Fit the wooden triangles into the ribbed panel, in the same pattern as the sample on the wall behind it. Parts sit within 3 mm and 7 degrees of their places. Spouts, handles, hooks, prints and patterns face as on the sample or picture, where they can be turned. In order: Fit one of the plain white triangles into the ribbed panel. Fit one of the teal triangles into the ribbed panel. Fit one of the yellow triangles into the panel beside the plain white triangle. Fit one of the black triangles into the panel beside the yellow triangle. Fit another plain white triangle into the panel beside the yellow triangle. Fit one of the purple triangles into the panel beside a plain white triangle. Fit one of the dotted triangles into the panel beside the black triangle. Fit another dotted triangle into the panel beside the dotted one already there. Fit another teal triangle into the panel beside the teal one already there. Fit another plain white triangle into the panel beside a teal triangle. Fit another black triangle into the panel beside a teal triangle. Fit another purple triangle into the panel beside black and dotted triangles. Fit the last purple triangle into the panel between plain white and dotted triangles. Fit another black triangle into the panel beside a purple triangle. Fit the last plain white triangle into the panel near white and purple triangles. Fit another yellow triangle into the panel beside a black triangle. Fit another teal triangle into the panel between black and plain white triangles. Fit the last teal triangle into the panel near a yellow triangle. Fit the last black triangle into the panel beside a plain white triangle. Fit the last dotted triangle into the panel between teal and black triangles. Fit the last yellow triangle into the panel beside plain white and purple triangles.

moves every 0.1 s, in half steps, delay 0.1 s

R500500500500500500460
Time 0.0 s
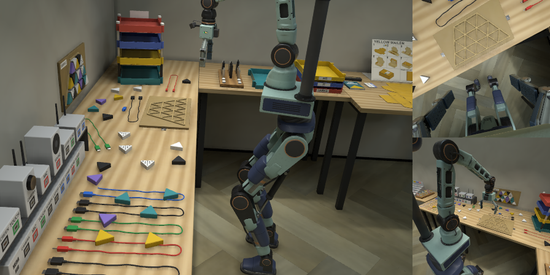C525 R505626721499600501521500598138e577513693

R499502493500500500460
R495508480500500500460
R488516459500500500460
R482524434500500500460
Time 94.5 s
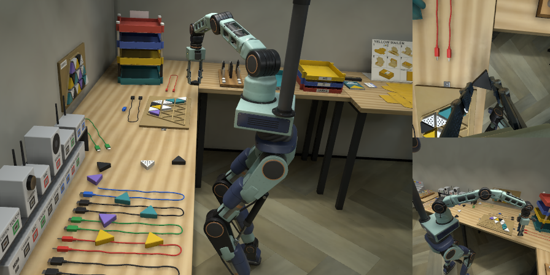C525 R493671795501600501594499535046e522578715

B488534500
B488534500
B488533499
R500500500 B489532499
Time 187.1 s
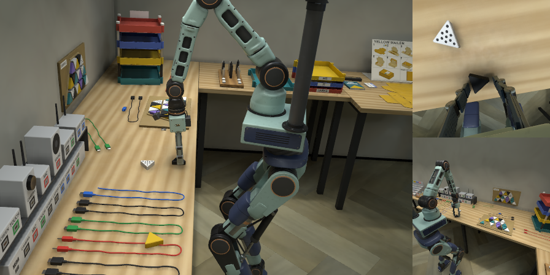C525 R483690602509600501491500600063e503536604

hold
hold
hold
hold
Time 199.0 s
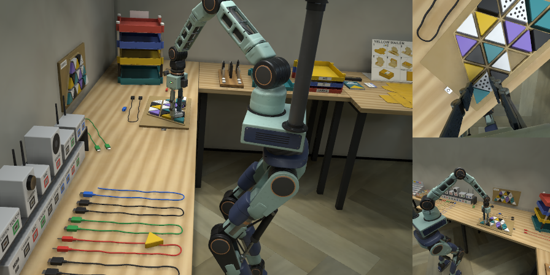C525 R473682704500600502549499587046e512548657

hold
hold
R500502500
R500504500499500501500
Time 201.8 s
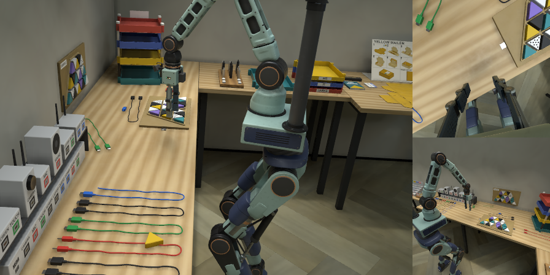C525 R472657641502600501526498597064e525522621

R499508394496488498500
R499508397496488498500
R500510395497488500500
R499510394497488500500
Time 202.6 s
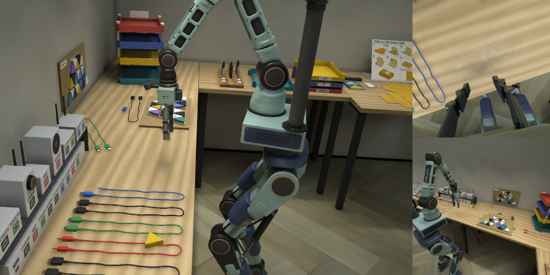C525 R471661593502600499508500600063e523522605

R499502397497488500500
R500502392496488501500
R499502394496488501500
R500502395496488501500
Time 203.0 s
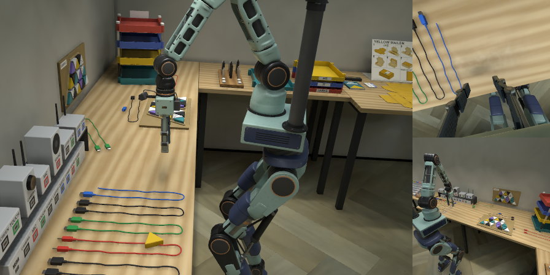C525 R471662569502600498499502600063e521524596

R500502392497488500500
R500500392499488501500
R500500392497488503500
R500500395496488501500
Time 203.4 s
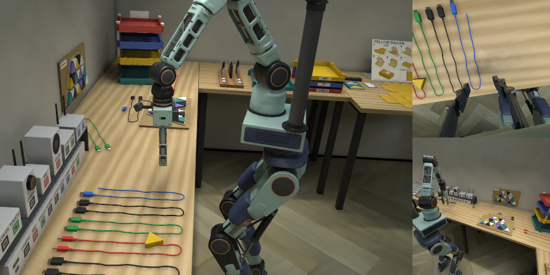C525 R471662546502600497489503599064e518527586

R499502394496488501500
R497504395497490503500
R499506394497490503500
R500510392499488501500
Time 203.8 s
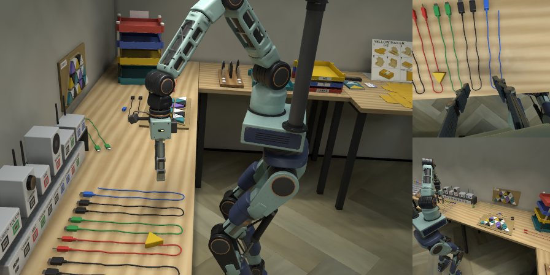C525 R471662519501600495480505598064e515535572

R500516395499488501500
R500522395499486501500
R500534401500486503500
R500546407500486503500
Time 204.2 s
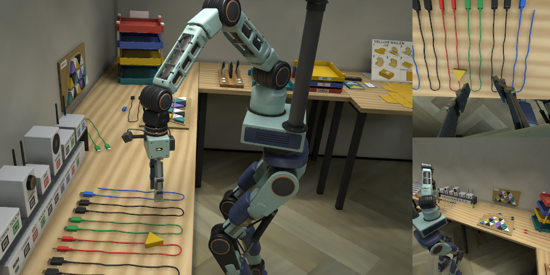C525 R471666499501600496471504596064e512544562

R501556422501486501500
R499562438503486503500
R498560458503490503500
R499550473501494501500
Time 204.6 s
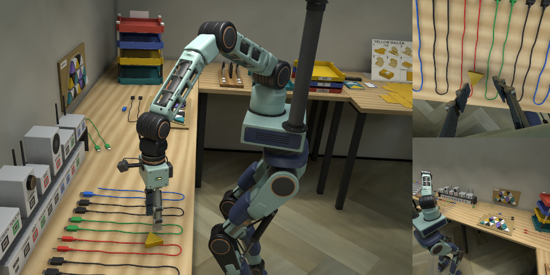C525 R471680482500600499461501592064e510564546

R499534487499496501500
R499522496
hold
hold
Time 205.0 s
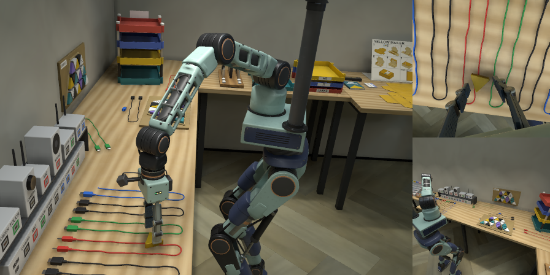C525 R471686480500600499459501591064e510568544

hold
R499506501501500501500
R497510500501502501500
R497512500
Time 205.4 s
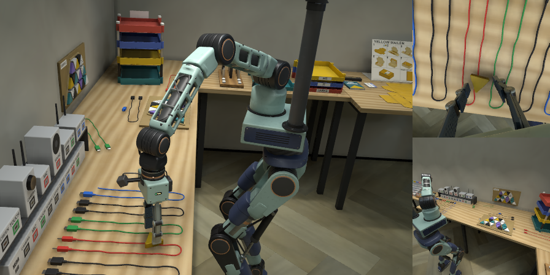C525 R471686480499600499460500591063e510569544

R499510501
R500508500
hold
R500502500
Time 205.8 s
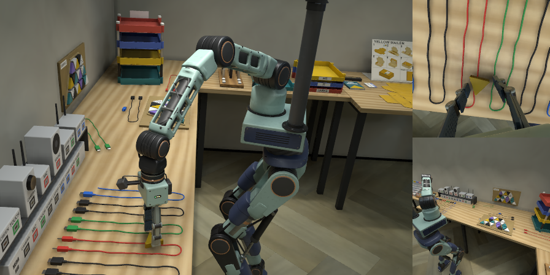C525 R471688480499600499460500592064e510570543

R500500500500502500479
hold
hold
hold
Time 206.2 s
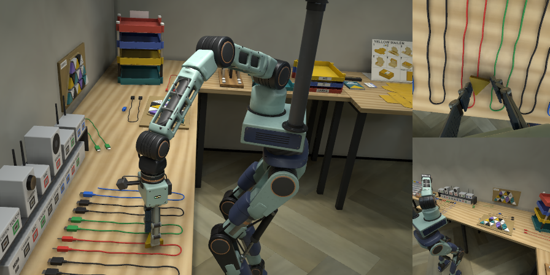C525 R471688480499600499461500592047e510570543

hold
hold
R500498500500500500495
R500488500
R500472503
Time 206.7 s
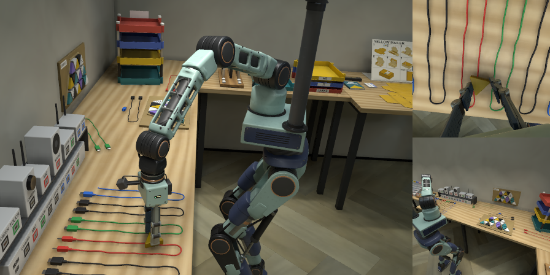C525 R471688480499600500461500592046e510570543

R501450521
R502436545500504500500
R502446575500508500500
R503466599501510499500
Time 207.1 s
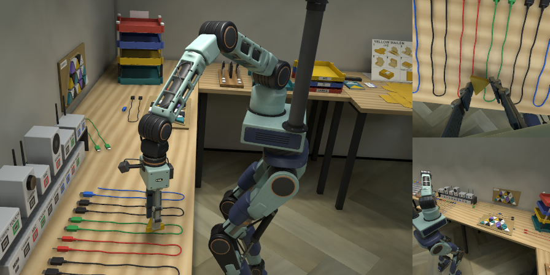C525 R471677487498600499463501593046e511560548

R505486608501512499500
R505494611501512499500
R504498612503512500500
R504500612503510500500
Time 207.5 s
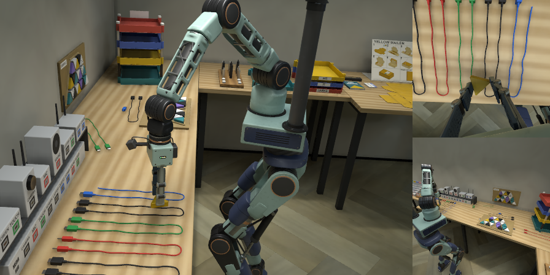C525 R472674514498600499472500596046e513542563

R504500612501510499500
R504500612501512499500
R504500612501512499500
R505500611501512499500
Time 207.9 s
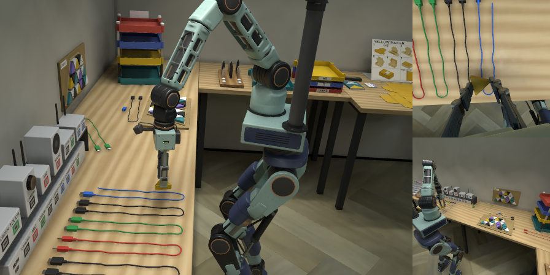C525 R473674536498600499479500598046e513536572

R503500610501512499500
R503498610501512499500
R504498612501512499500
R505500611503512500500
